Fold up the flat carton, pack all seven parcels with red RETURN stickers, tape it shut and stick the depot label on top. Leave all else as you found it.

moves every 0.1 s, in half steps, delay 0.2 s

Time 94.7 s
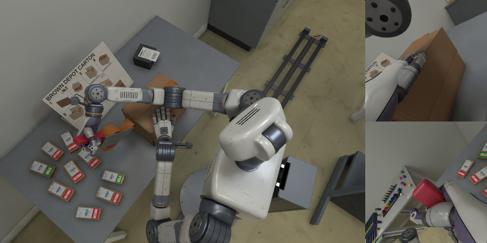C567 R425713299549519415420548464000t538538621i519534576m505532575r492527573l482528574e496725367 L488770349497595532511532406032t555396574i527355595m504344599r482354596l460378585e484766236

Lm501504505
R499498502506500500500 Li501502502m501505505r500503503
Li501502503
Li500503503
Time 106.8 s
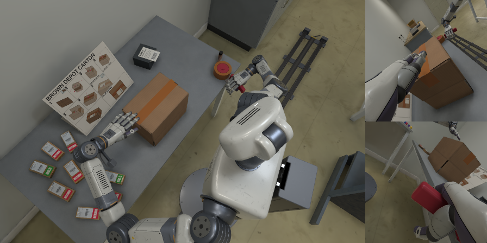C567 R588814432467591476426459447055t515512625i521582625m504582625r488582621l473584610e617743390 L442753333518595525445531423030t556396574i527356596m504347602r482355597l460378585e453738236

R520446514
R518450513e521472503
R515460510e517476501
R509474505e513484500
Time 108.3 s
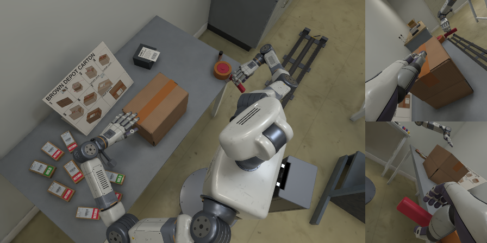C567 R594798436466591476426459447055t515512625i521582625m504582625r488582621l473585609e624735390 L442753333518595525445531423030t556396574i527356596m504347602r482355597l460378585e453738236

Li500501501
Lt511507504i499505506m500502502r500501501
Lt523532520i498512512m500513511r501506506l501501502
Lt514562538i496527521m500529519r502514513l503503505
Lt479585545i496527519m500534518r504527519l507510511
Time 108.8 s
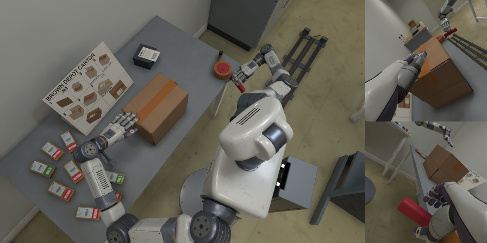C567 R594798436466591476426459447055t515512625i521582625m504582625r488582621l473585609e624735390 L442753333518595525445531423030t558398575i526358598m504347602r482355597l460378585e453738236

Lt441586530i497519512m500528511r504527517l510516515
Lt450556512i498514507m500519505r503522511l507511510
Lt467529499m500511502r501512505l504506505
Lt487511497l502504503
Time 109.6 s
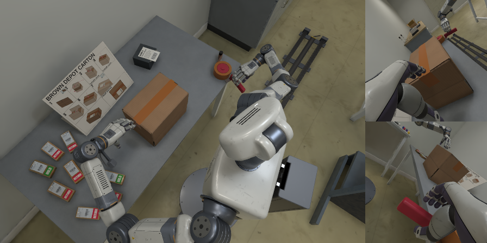C567 R594798436466591476426459447055t515512625i521582625m504582625r488582621l473585609e624735390 L442753333518595525445531423096t516512623i521394624m504394625r487392622l471395602e453738236

R478458507501512496500i500516500r500514500l500511497 L497508500507490485500t500495501m500505500
R457436508500518494500i500510500r500511500l500508497 L496512499512484476500t500493502i500504501m499500500r500502500l500501501
R434426504494520495500i500503500r500506500l500505498 L496514499519482469500t500499500i500501500m499501500r500501500
R407426495486520498500e513498485 L496518502521478463500m500501500
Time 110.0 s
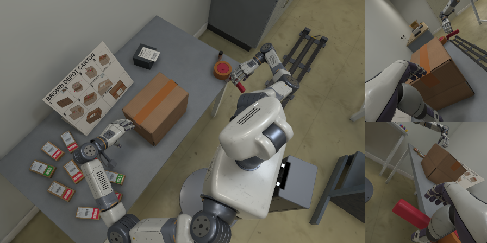C567 R592794437467592478424460450085t515497625i521597626m504597626r488595622l472596607e626734388 L442754333522593528448535422094t515508624i521399625m505398625r487398622l472399604e454740235

R390436485476518500500e501504493 L496522505522476459500i500498500
R379454476468516504500e487516500 L498524506522476459500
R368466469464516509500e476526506 L499526507522476456500
R365476467460514513500 L499528507522478456500
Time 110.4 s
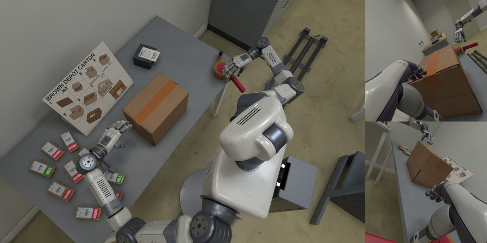C567 R576780436466590474417458464091t515494625i521600626m504600625r488601622l472600605e630734385 L442756334538581544471556422092t515506624i521400625m504399625r487399622l472399604e461748232

R364484465456514515500 L499532510523478454500
R364492465452514519500 L502534513522476456500
R364496465449514522500e438560499 L505534515522476456500
R367500465445514527500e427568493 L509536518521478457500
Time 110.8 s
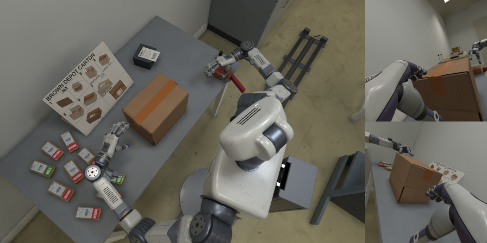C567 R549774429457578455417446485091t515494625i521600626m504600625r488601622l472600605e623740386 L442761336551559562502572430092t515507624i521399626m504400625r487399622l472399604e471758233

R368502467441514529500e418572482 L510538519519478456500
R377508469440514530500e412576470 L512536523518480457500
R388508471444514529500e415570461 L513534524515482460500
R410510473452514525500 L512528523513484469500
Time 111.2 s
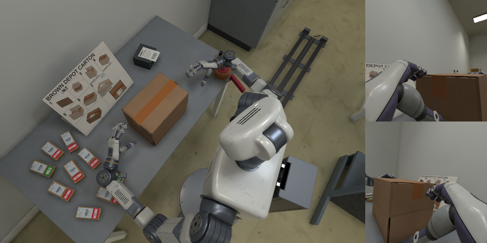C567 R522772421441549436428433515091t515494625i521600626m504600625r488601622l472600605e610753385 L444767340555532577535575444092t515507624i521399626m504400625r487399622l472399604e484766237

R433508480463512519500 L511520518509488477500
R462506489478506510500 L507510511
R487502497492502503500 L505504504501498496500
hold
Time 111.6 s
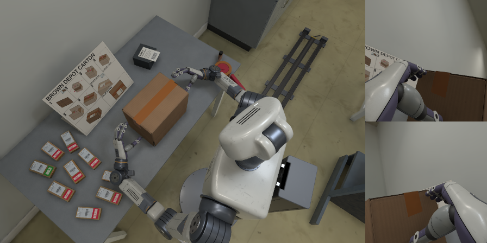C567 R503772416430515430442431544091t515494625i521600626m504600625r488601622l472600605e595765377 L446772345551512585557569456092t515507624i521399626m504400625r487399622l472399604e494771243

L500500500
hold
hold
hold
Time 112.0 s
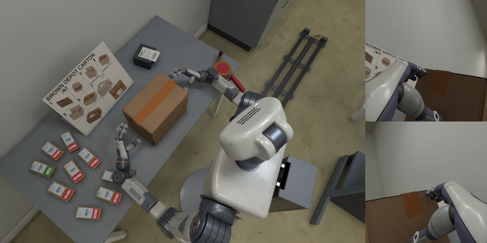C567 R501772415429511430443432547091t515494625i521600626m504600625r488601622l472600605e593766376 L446773346550511586559568457092t515507624i521399626m504400625r487399622l472399604e495771243

L500498500
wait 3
R495500496 L503500503
R494500492500502500500 L506500508
R490500487 L514500514
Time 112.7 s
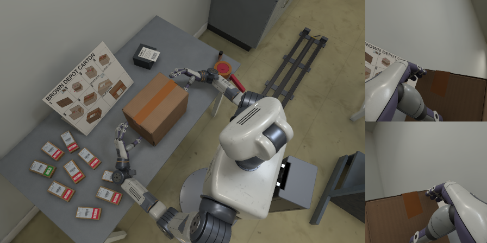C567 R501772415429511430443432547091t515494625i521600626m504600625r488601622l472600605e593766376 L446772346550511586559568457092t515507624i521399626m504400625r487399622l472399604e495771243

R489500482 L517502520
R486500483 L519502521
R487500484 L514502517
R491500489 L510500513
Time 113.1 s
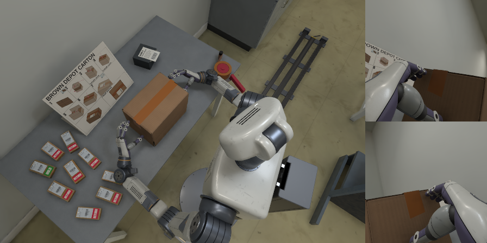C567 R499772413429511431444432547091t515494625i521600626m504600625r488601622l472600605e593766374 L448772348550511586559568457092t515507624i521399626m504400625r487399622l472399604e496772244

R494500492 L508500509
hold
Lt500498501
Rt502500500i501499500 L506502508
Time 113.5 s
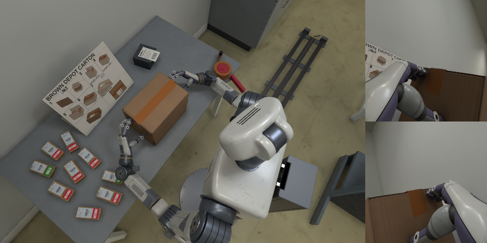C567 R498772412428511431444432547092t514494624i520601625m504600625r488601622l472600605e593767373 L450772350550512586559568456094t515508624i521399626m504400625r487399622l472399604e497772245

Lt500497501
hold
R495494490i501498500 L508496506t500495501i500501500m500501500
R495482490t503500500 L508482506t500489502i500504501m500503500
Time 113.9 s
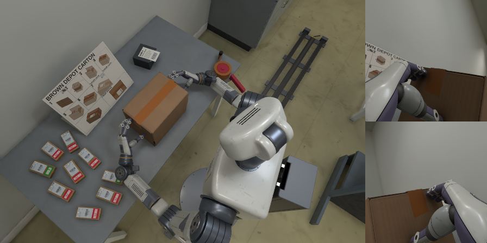C567 R498772412428511431444432547092t514493624i520601625m504600625r488601622l472600605e593767373 L450772350551512585558568456094t515508624i521399626m504400625r487399622l472399604e497772245

R495466493491498492500t503500500m500501500 L508468506496498489500t500484503i500507501m500504500
R497456495475496476500 L508452506483500470500t502486502e488498456
R498454493461496459500i501498501m499501500 L508452506472502453500t503490502i501504501m500500501e468490433
R497460492452494451500t504501500 L508456506466502442500t504495501i501501500m500498500e444476421
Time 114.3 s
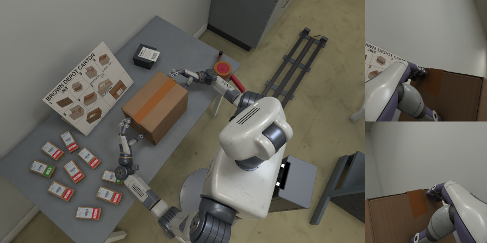C567 R498768412429511430441436549093t514493624i521601625m504600625r488601622l472600605e594766373 L450769350551512585562564454088t512506625i520402626m504403625r487399622l472399604e497772244

R495476490449496449500 L509472508464500438500t503497501i501499500e426460424
R494494492448496447500 L511488509464498438500t503499500i501498499e409440428
R495506493449496446500t504501501 L511500509465498436500m500499500e396420440
R497508492448498447500m500501501 L512506508464498435500t503498501i500497500
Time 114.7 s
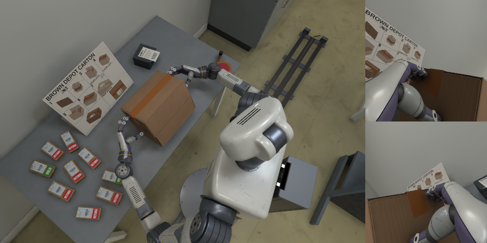C567 R498761412435511425425476562092t514492624i521600625m504600625r488601622l472600605e608757381 L450762350557512581578524442087t512505624i521404626m504402625r487399622l472399604e486767229

R496512489448500447500e526418562 L512510508464496435500t503498501i500497500
R496516489448500447500e513424559 L512516505462496436500t503498501m500499500
R496520489449500446500i500501500 L512522505462496436500t503497501
R495526490449502446500i499501500m501501501 L512528505461494438500t503496501
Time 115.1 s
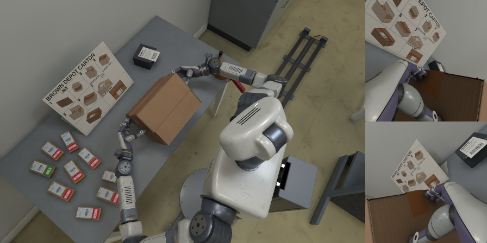C567 R499763412439506421425525561092t515493624i522599626m503600625r488601622l472600605e616740393 L451763350560506580578475443091t512508624i520402626m504401625r487399622l472399604e464748219

R496528489452502446500e478422560 L509530505460494439500
R496530489451502443500e466426558 L509530505458496438500t502497501
R496526489454500443500 L510530506457496440500t502498501
R496526489454500443500t501499500 L512528508456498441500
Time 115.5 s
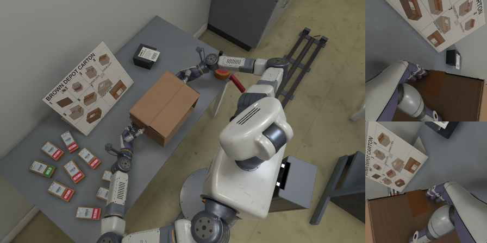C567 R499768412439502421443568546091t516494625i521600626m504601625r488601622l472600605e614725406 L452768350559502581560432458091t513507624i520401626m504400625r487399622l472399604e449726222

R497522492456500441500 L512522508456500441500t502497501e480456554
R498518493456498441500t500498500 L513518509456500441500t502493501i500502500m500501500
R498514493454498440500m501498500 L513514509454500440500t502490502i500504501m499502501
R497514492456498441500t499502500i500499500m500499500 L512514508456500441500t501489502i500504501
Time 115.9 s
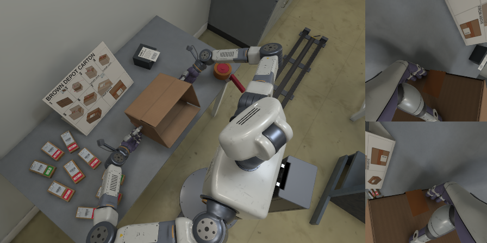C567 R499774412439502420476595521091t517495625i521600626m504602625r488601622l472600605e605713415 L452774349559502581526405483091t514506625i521401626m505400625r487399622l472399604e444717230

R495516493456498441500t499509501i500495501m500497500 L512518508456500441500t501491501i500502500e505514559
R495524493456498441500t499516502i500492502m500495501 L512526508456500441500t501494501m500501500e512534563
R494536492456498441500i500493501m500494501 L512536508456502441500t501497501i500498500e524556568
R495550490457498440500t500508501i500497500 L513548509454502440500t501506499i500495499m500498500e535564580
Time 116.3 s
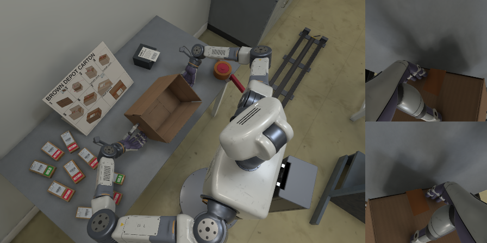C567 R500777412441502419515599491086t515498625i521597626m504602625r488601622l472600605e595719417 L453777349559501581487401511084t514503625i520405627m504402626r487399622l472399604e443716239

R495560490460498442500t500488497i500508498m500502499 L513556509457500442500t501507498m500498500e544568590
R495568490464496446500t500485496 L512562510462500449500t501508498e556566601
R495562490474496460500t500485497i500506499 L511560509473500464500t501507498e557556596
R494548492487498478500t500489498m500504501 L512548508486500480500t500506499e545540570
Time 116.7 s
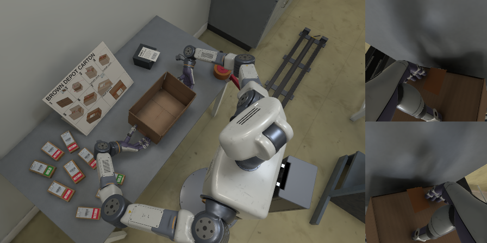C567 R500787413442501419550579465082t515500626i521597626m504597625r488601622l472600605e579731415 L454787349559501581451421537089t515504625i521401626m504400625r487399622l472399604e449727252

R497532492m500503501 L510530506e527522542
R497516492 Lt499503499m500497500e512510520
Rt500504501m501504501
Rt500506502m501505501 L506502508t500498501
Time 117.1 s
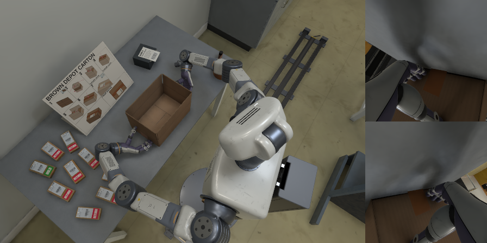C567 R500795412443502418561568460096t515487623i521600626m503598625r488601622l472600605e566738412 L454796349559502580442432545095t515511623i521400625m504402625r487399622l472399604e458736266

Rt501507502 Lt501497501m500494501
Rt501503501i500503499m502508500r500503500l500503499 Lt501498501i500498500m500492501r500497500l500498499
R500500500t501500500i500506499m502512500r500506500l499504498 L502498501t502502500i501494499m500487501r500494500l500496498
R505498510499500502500t501499500m502512500 L495494493m501487500
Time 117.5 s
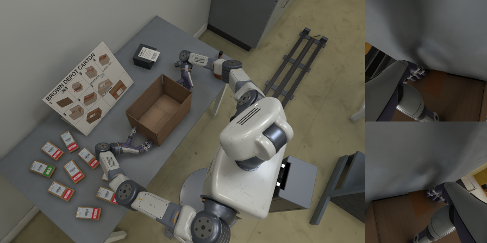C567 R500796412443502418561568460095t514490623i521600626m503600625r488601622l472600604e565738412 L454796349560502580442432545096t514512623i521400625m504401625r487399622l472399604e458736267

R516490521502498507500t502499500l500502499 L484488479504502501500m501491499
R521482531507492514500t501499500m500498500 L474482459506508505500i500499500m500502500
R524472534515482526500m499495500 L469474434517520514500t499499500m500505500
R519464530524470539500m499495500 L471464417525532524500m500505500
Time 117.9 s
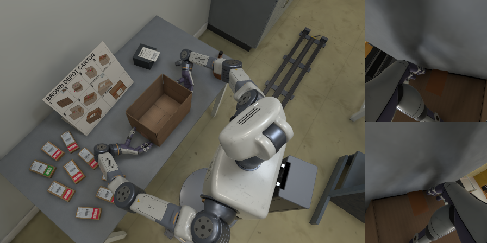C567 R502795415444501417560570461096t516489623i521606624m505612625r488607622l472604602e565738412 L453795346560501580443431544096t516513623i521395625m504387625r487393622l472396602e457735265

R516456524531460553500e529462522 L468456399535544533500m500503500e458458417
R514452520533452560500t499499500e533458523 L470452393540550537500e459452412
R514448520533448563500 L471452386544552538500e468450402
R516448519533446560500 L474454386546550539500e475458400
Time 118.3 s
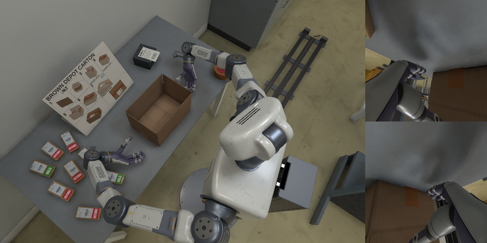C567 R506787420463503407542589486096t516488623i521606624m504607625r488607622l472604602e569732415 L447787329577500564467415541096t515512623i521394624m504393625r487393622l472396602e451730252

R516444519532444558500 L471454383547548537500e485456395
R517442517529442559500 L471456383548548539500
R517438517529442559500 L469458382547546540500
R517438517527442557500 L470460385547544543500
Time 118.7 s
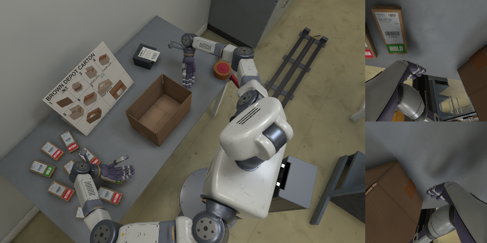C567 R510777423497516401502599516096t515488623i521606624m504607625r488607622l472604602e576724419 L443779305593507536501401517096t515512623i521394624m504394625r487393622l472396602e445721232

R518436516526440556500 L469464382545542543500
R518434516526438556500 L471468380543542545500e531460390
R518428518527436555500 L468470378542542546500
R517426520526436553500 L469472379539540547500
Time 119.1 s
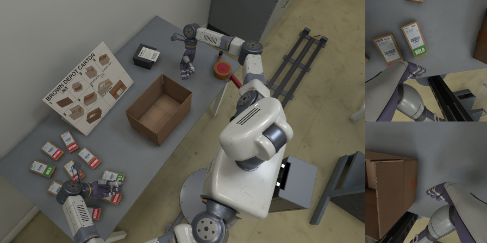C567 R515766427525538411456586525096t515488623i521606624m504607625r488607622l472604602e583716421 L437772280595528512530407481096t515512623i521394624m504394625r487393622l472396602e448714210

R519422521524434552500 L469472376535538548500
R520420523524432552500 L472474376532538549500
R523418522524432549500 L472474376529538549500
R523418522524432546500 L475474376527538549500
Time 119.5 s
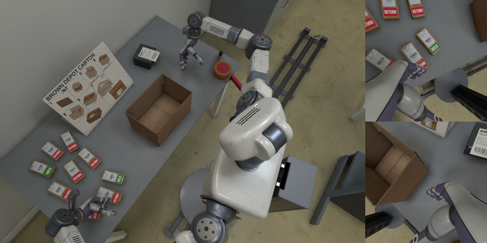C567 R519752432541565436420559509096t515488623i521606624m504607625r488607622l472604602e590707422 L430767256582557499548429448096t515512623i521394624m504394625r487393622l472396602e457707188

R524418521525430545500 L476474374522540551500
R526420522525428542500 L477474376520542551500
R529422522526428541500 L479472377518542552500
R527424521524426539500 L477470376517540554500
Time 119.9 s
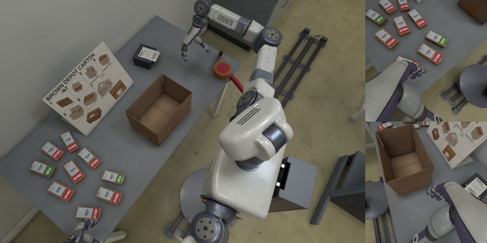C567 R524736438539587469409532476096t515488623i521606624m504607625r488607622l472604602e596697422 L424763231557582493551458425096t515512623i521394624m504394625r487393622l472396602e472700172

R527432518524430534500 L481472384516538553500
R525440516522434529500 L483476391512534550500
R521452513519446524500 L487480410509528542500
R515464510514458517500 L489484430507522532500
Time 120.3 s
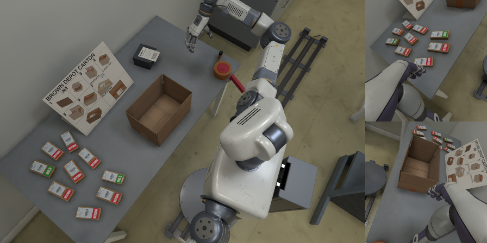C567 R528722443523597501424518438096t515488623i521606624m504607625r488607622l472604602e601688420 L418758207522597492539484409096t515512623i521394624m504394625r487393622l472396602e487693161

R509482505508474509500 L494490461503512518500
R502494504
R500500503 L498500499
L499502502500502500500
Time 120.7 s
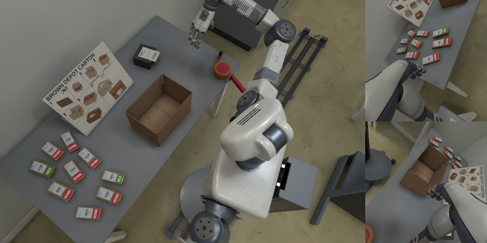C567 R531716445510599514440517421096t515488623i521606624m504607625r488607622l472604602e603684419 L416755195502600495529495405096t515512623i521394624m504394625r487393622l472396602e496688158

hold
hold
L501500498
hold
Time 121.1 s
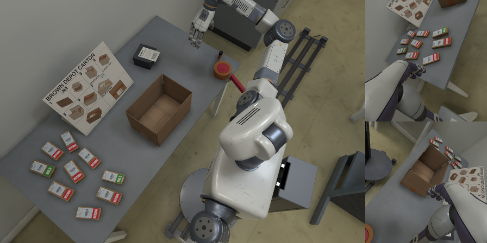C567 R531716445510599513441517421096t515488623i521606624m504607625r488607622l472604602e603685419 L416755195501600495529495404096t515512623i521394624m504394625r487393622l472396602e496688158

hold
B500501497
B501503489
L500500500 B502505479
B502508468
